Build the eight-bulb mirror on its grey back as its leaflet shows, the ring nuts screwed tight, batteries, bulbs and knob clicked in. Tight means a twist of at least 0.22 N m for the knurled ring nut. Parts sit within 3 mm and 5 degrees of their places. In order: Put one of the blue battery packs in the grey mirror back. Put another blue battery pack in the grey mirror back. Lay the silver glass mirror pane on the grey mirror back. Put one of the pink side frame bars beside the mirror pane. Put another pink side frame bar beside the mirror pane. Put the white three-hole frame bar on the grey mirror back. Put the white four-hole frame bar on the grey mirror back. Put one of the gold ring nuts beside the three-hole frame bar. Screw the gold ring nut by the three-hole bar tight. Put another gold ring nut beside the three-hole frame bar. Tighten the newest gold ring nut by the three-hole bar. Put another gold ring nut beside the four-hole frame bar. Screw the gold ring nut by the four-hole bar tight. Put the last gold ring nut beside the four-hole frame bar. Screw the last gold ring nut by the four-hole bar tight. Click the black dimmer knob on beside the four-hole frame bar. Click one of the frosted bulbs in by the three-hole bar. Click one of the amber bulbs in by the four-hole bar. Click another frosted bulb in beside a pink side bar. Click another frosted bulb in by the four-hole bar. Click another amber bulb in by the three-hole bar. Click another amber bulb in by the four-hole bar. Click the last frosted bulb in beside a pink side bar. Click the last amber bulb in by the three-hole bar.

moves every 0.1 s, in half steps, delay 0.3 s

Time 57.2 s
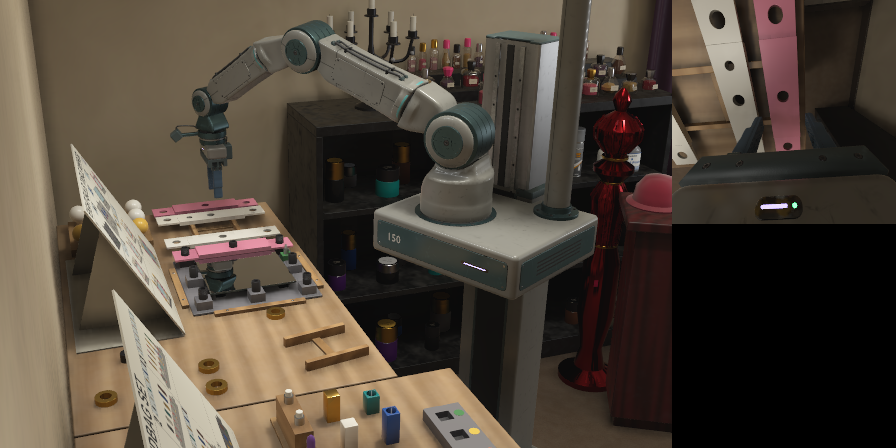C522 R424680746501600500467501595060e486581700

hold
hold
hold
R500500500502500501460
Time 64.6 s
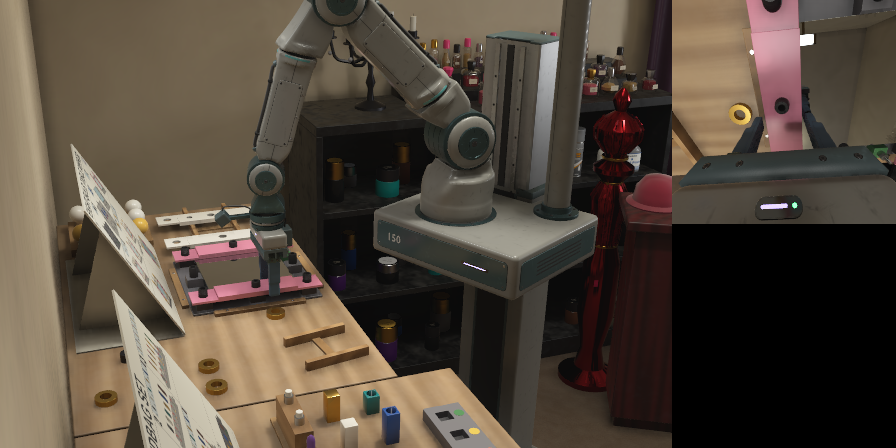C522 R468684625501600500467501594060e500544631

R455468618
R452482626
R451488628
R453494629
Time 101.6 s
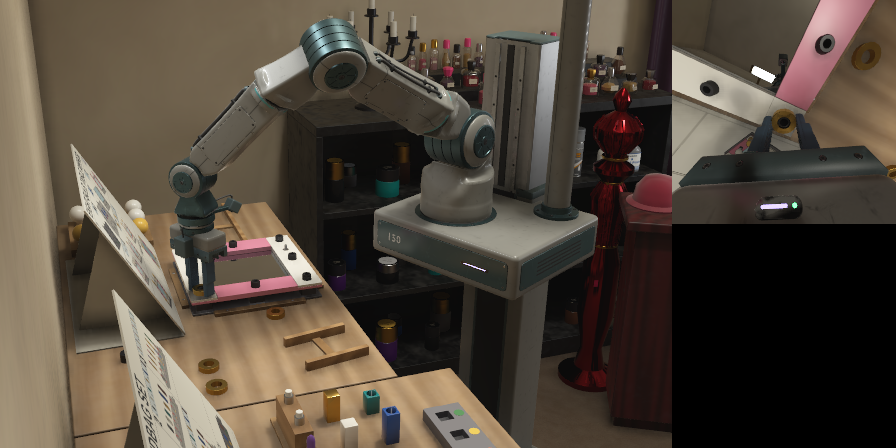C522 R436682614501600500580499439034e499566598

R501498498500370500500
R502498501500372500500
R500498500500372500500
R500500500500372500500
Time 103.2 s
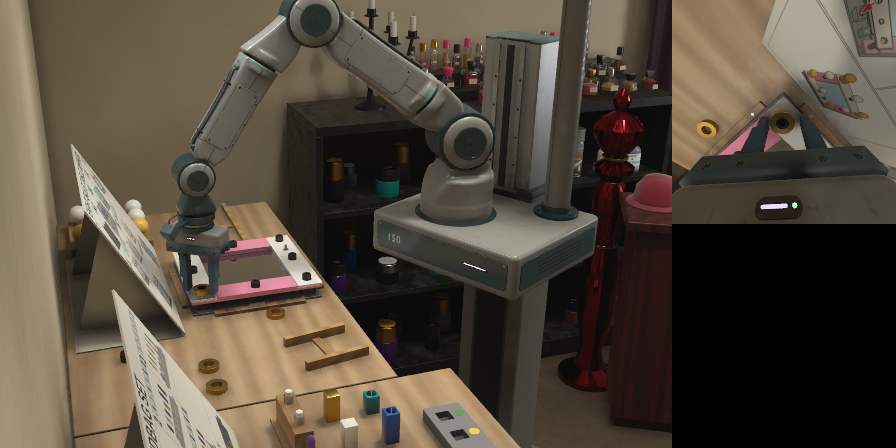C522 R436681614500600500402500521045e488555635

R500502500498372499500
R500500500500372500500
R500500500500376500500
R500500500500412500500
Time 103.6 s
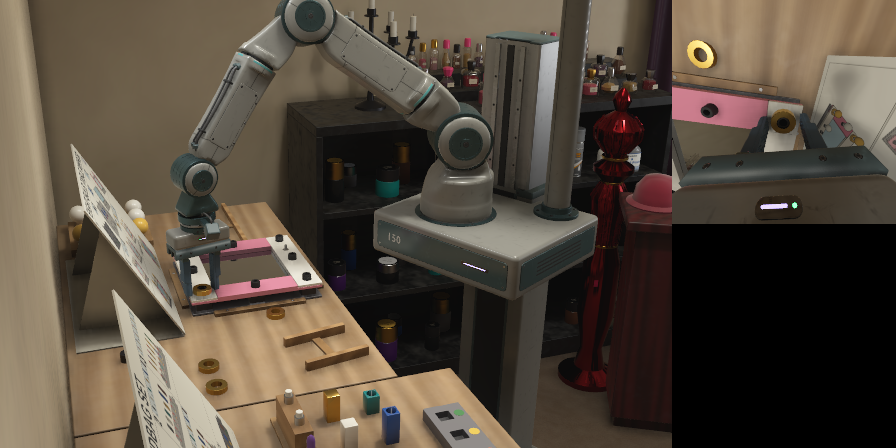C522 R436681614500600500422500437045e486557644

R499500502500460500500
hold
R500500500500500500500
R500500500
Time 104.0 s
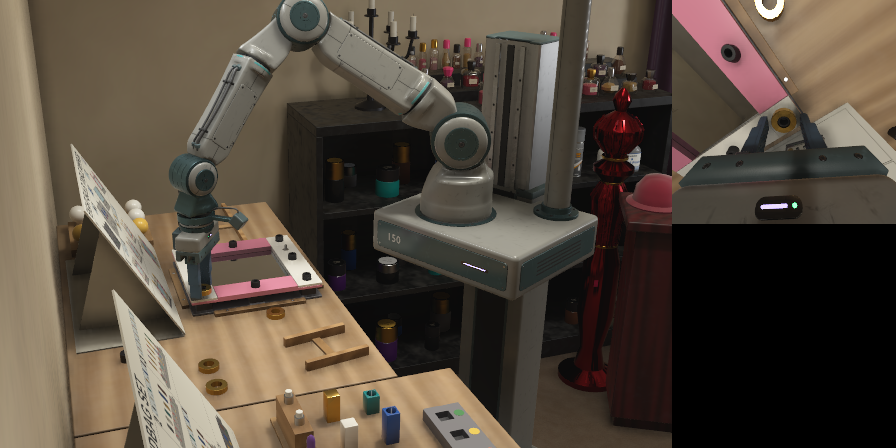C522 R436681614500600500483500401045e483560653

R500500500500520500485
R500500500500566500500
R500500500500606500500
R501500498500626500500
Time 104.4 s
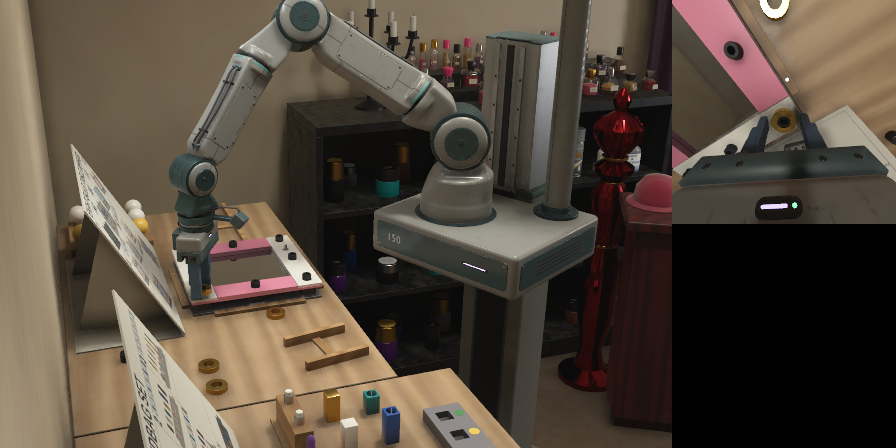C522 R436681614500600500484500401040e483560653

R499500497500628500500
R499500497502628501500
R499500497502628501500
R498498496500630500500
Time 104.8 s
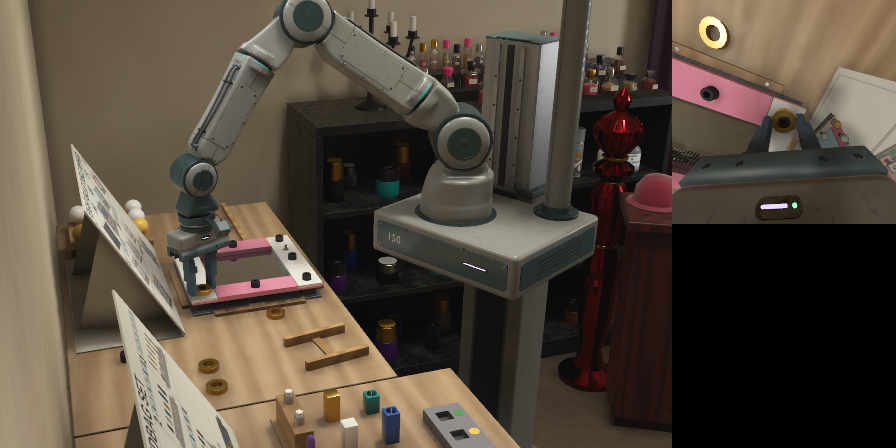C522 R436682615500600500423500437035e485558647

R497498498500630500500
R497498498500628500500
R495498497500628500500
R495498497501628503500
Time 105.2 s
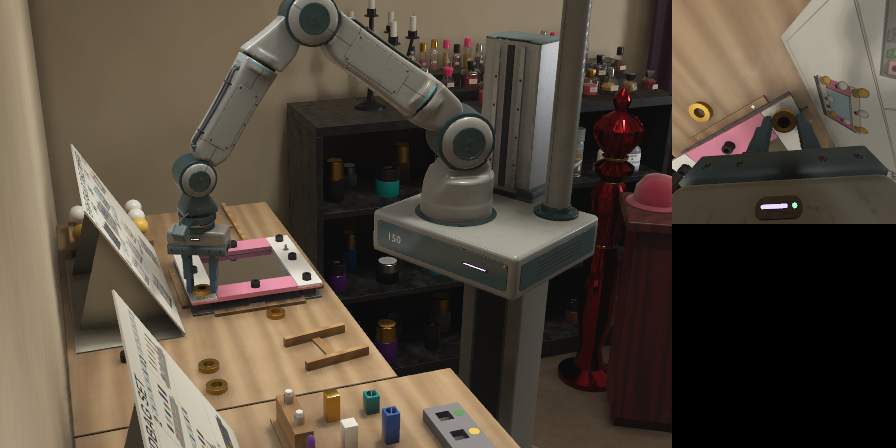C522 R437682615501600500402501521035e488556637

R495498497501630503500
R495498497501630503500
R494498498501628503500
R494498498502628501500
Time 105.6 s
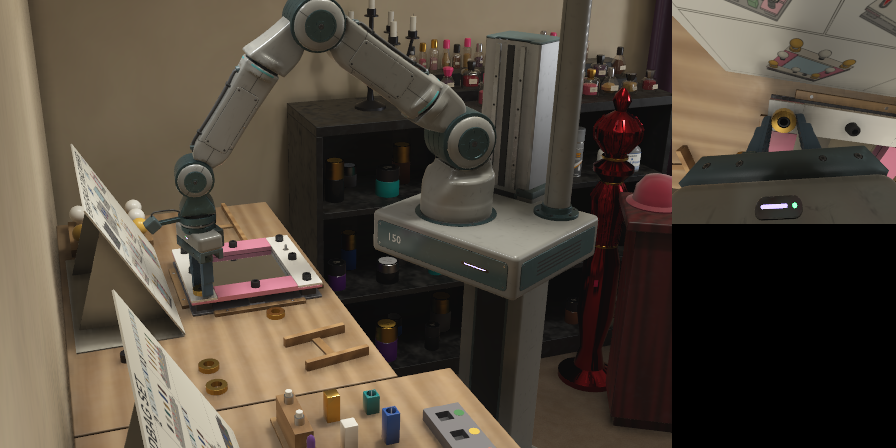C522 R437682614501600500455500589035e490556628

R494498498502628501500
R494498498502630501500
R494498498501630503500
R494498501502630501500
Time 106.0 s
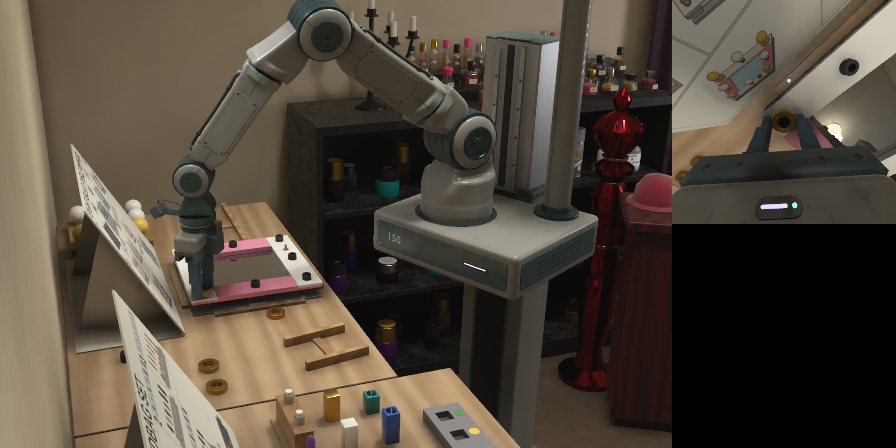C522 R437682614502600500542500591035e493557618

R494498501502628501500
R496498500502628501500
R497498501502628501500
R497498501502630501500
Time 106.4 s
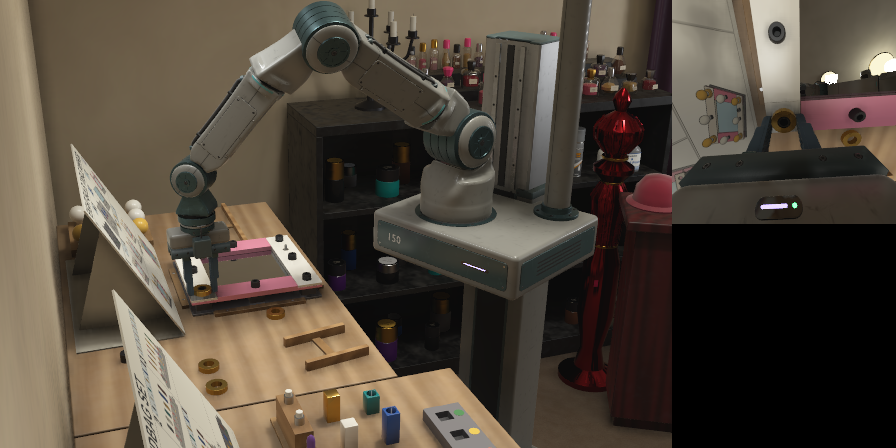C522 R437682614501600499597499523035e496560609

R497498501502592501500
R497498501502500501500e504504491
R497498501502416501510
R497498501500376500500
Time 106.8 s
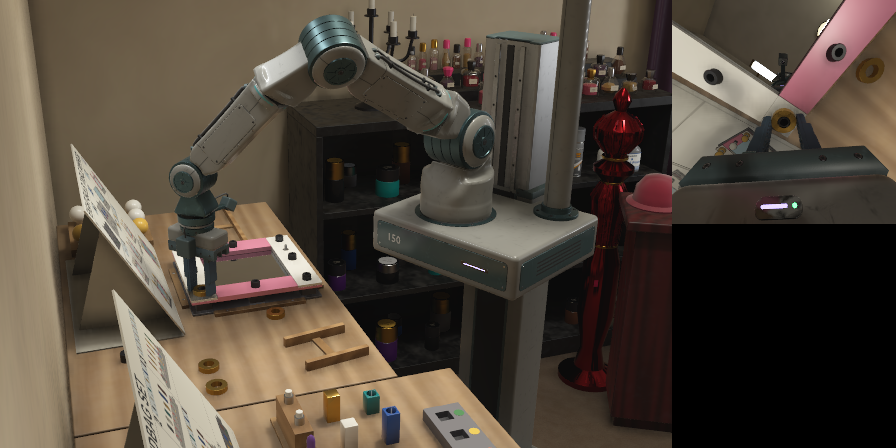C522 R436682614501600499580499439035e499564600

R500498500500370500500
R502500501500370500500
R502500501500370500500
R502500501498370499500
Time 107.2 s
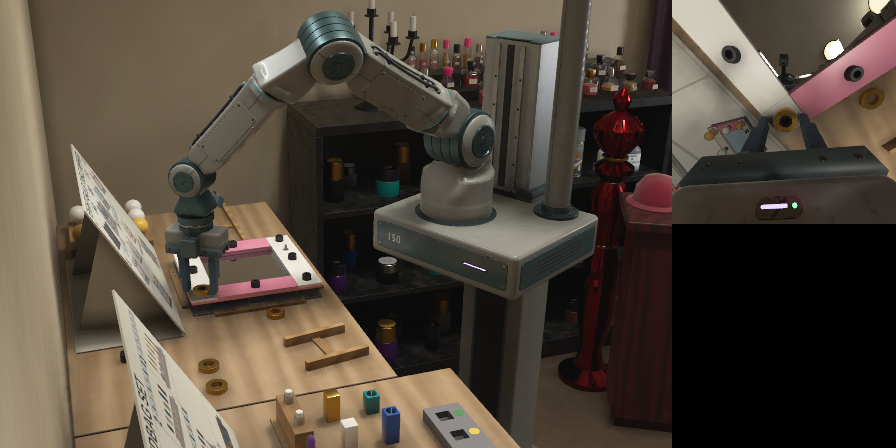C522 R436682614501600500599499489045e498563602

R500500500498372499500
R500500500500372500500
R500500500500372500500
R502500501500372500500
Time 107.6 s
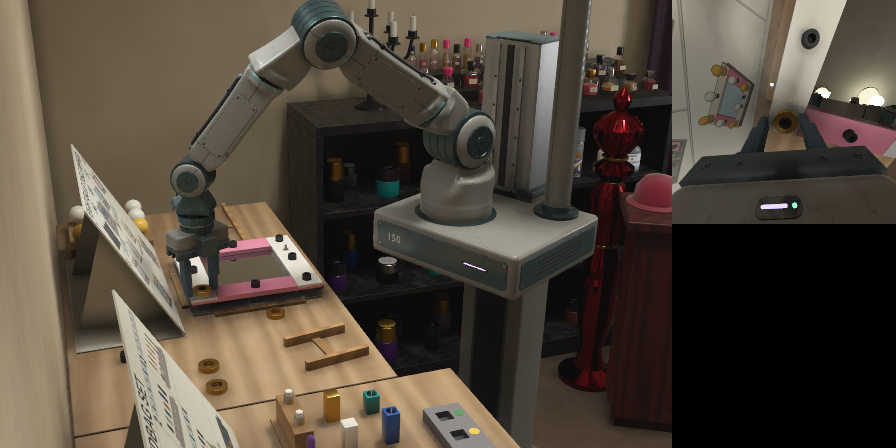C522 R436682614501600500570500571045e495559612

R499500502500372500500
R500500500500372500500
R500500500501372498500
R502500501500372500500
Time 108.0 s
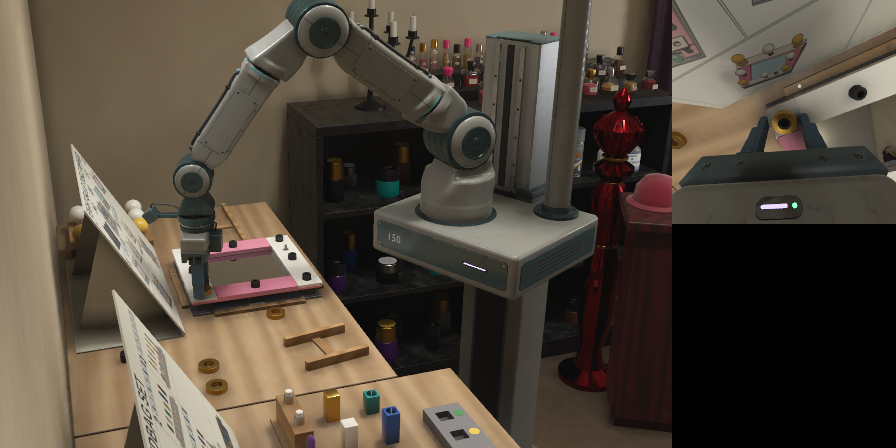C522 R436682614500600500488500599045e492556621

R500500500500372500500
R500500500498372499500
R500502500500370500500
R502502501500372500500
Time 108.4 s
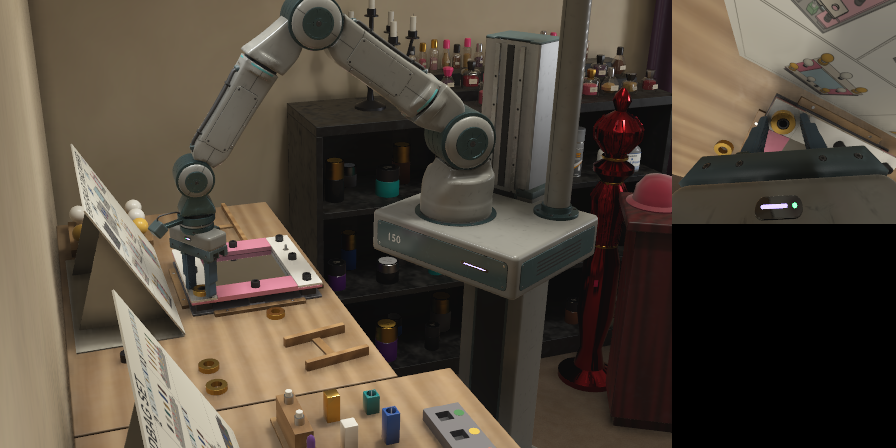C522 R436682614500600500415500553045e489555631

R502500501500372500500
R500498500500372500500
R500500500498372499500
R500500500498372499500
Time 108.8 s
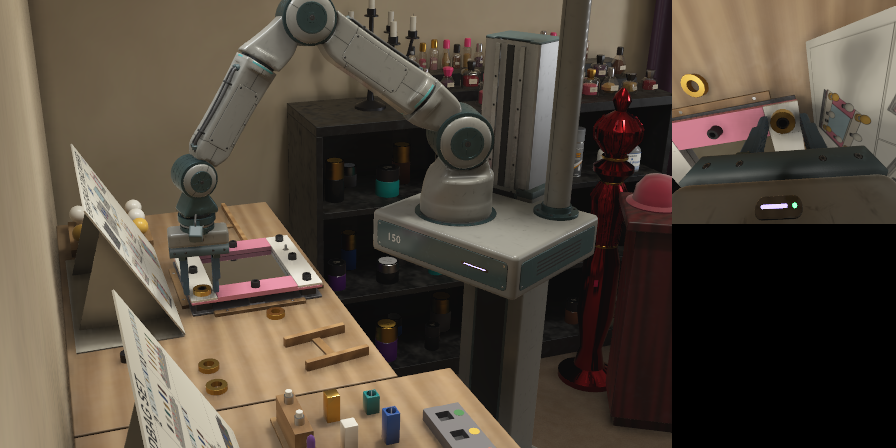C522 R436682614500600500406500466045e486556641

R500500500500390500500
R500500500500436500500
R501502498500478500500
hold
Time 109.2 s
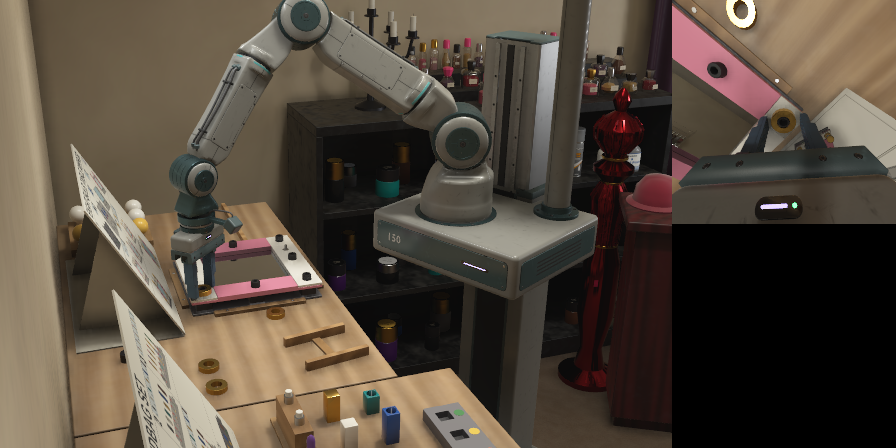C522 R436682614500600500467500406045e484559651

hold
R500498500500550500485
R500500500500600500500
R500498500500628500500
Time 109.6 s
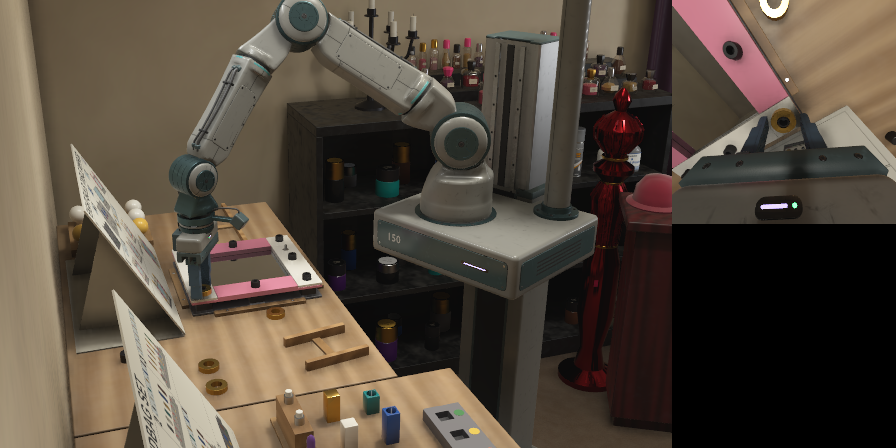C522 R436682614500600500485500401045e483560654

R501498498500630500500
R499498497502630501500
R499498497502628501500
R498498496502628501500
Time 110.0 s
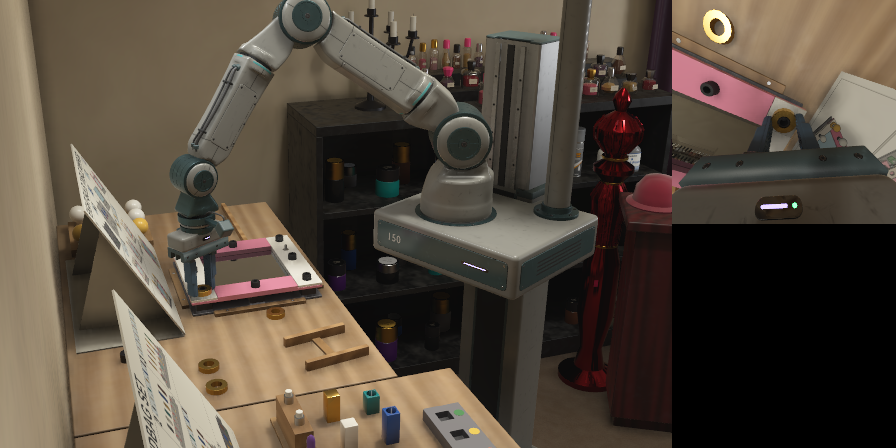C522 R436682614501600499427500431033e484558648

R497498498500628500500
R497498498500630500500
R497498498500630500500
R495498497502628501500
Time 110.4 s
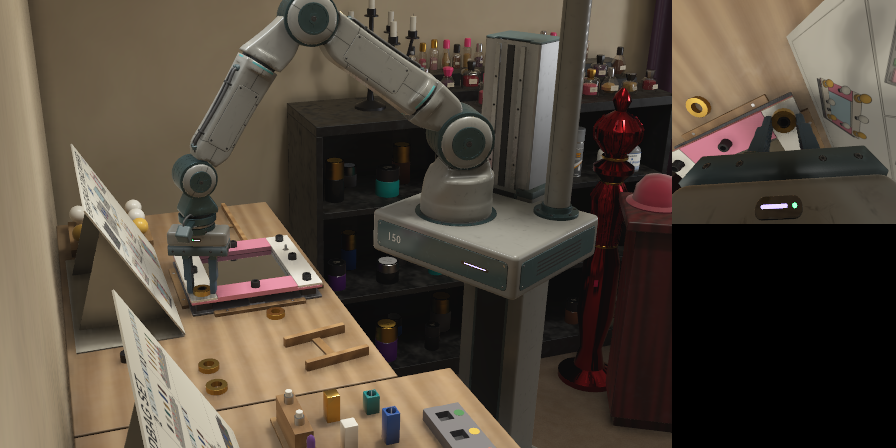C522 R437682615500600500401500514033e487556638

R495498497502628501500e518504443
R495498497501628503500
R494498498501630503500
R494498498501630503500
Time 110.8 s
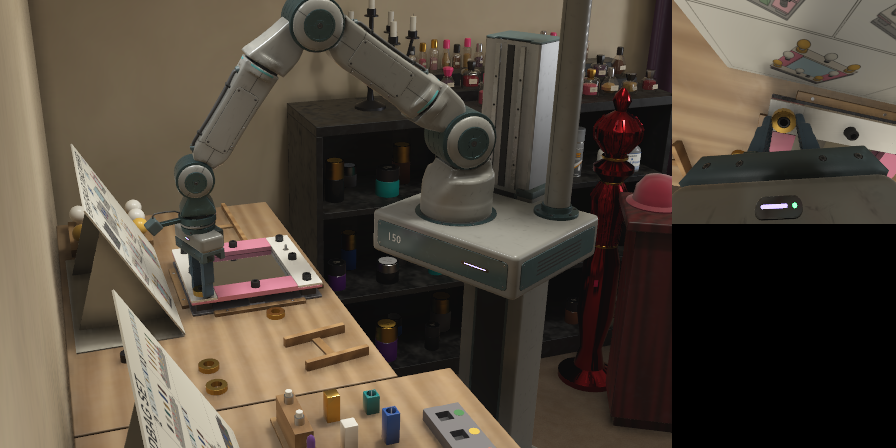C522 R437682614501600501449500586033e490556629

R494498498501630503500
R494498498502628501500
R494498498502628501500
R496498500502628501500
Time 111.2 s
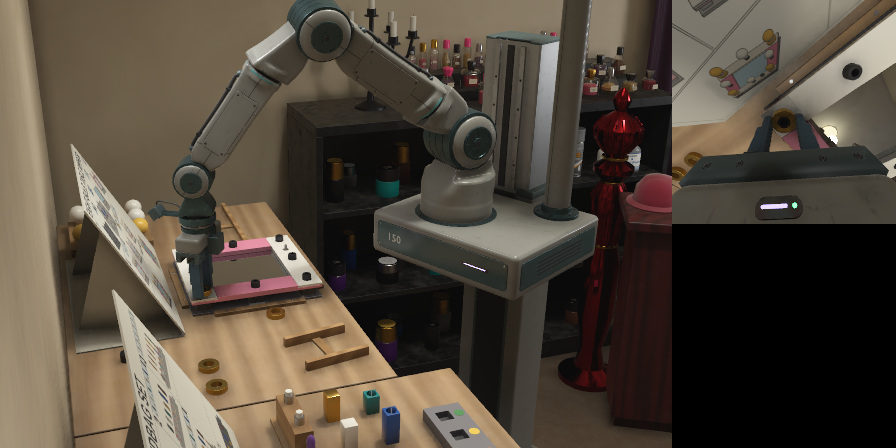C522 R437682614501600500536500593033e493557618

R494498501501630503500
R496496500502630501500
R496496500502630501500
R497496501502628501500
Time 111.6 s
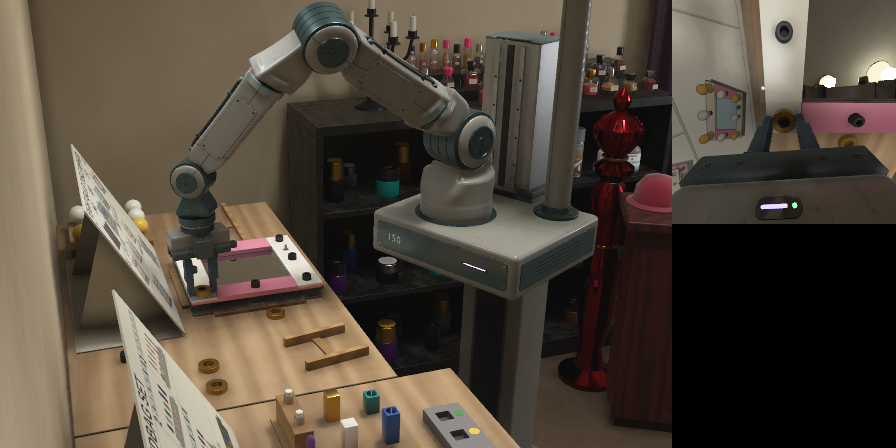C522 R437682614502600499595499530033e496560609

R497496501502612501500
R497496501502530501500
R497496501502438501512
R497498501499382502500
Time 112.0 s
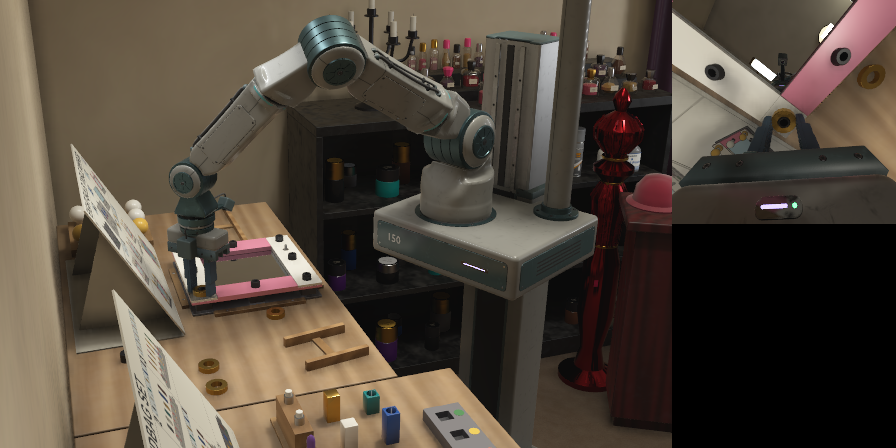C522 R436682614501600499583498445033e498565600

R499498502500368500500
R502500501500368500500
R503500499500370500500
R502502501500372500500
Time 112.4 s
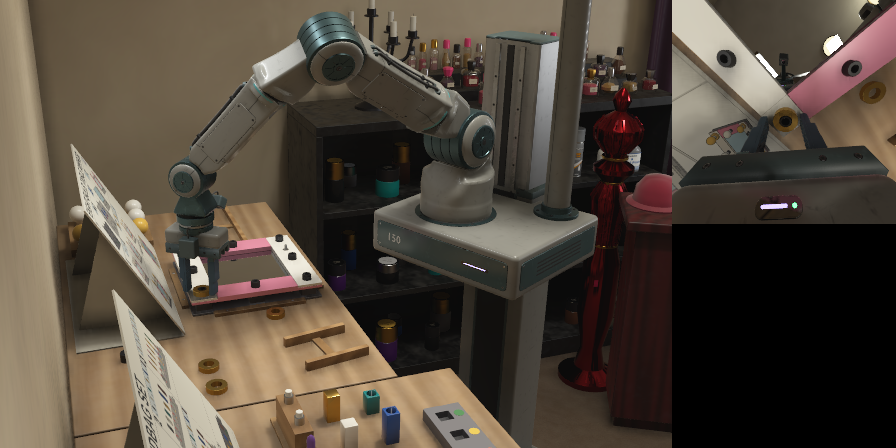C522 R436682614501600499598499482045e498563602

R500500500500372500500
R500500500500372500500
R500500500500372500500
R502500501501372498500
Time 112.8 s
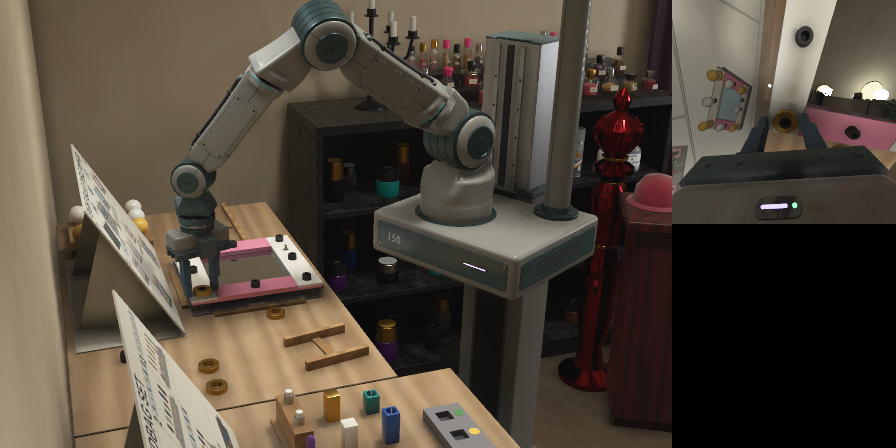C522 R436682614500600500575500566045e495559611

R500500500501372498500
R500500500498372499500
R499500502498372499500
R501500503500372500500
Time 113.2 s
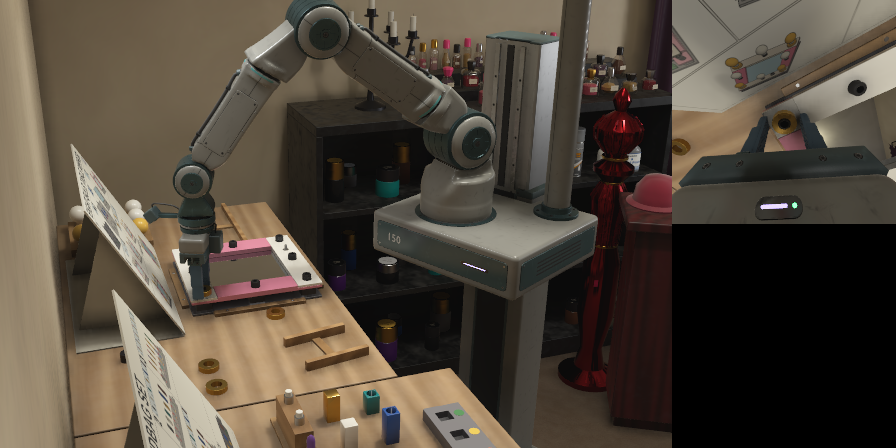C522 R436682614500600501495499600045e492557621

R500500500500370500500
R501500498500372500500e489500540
R500500500500372500500
R500500500500372500500
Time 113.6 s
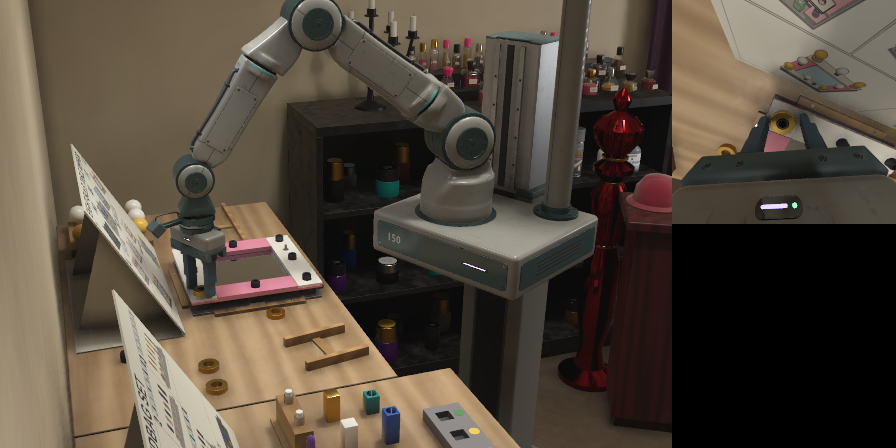C522 R436682614500600500419500558045e489556630

R502500501500372500500
R502500501498372499500
R500500500498372499500
R500500500500372500500
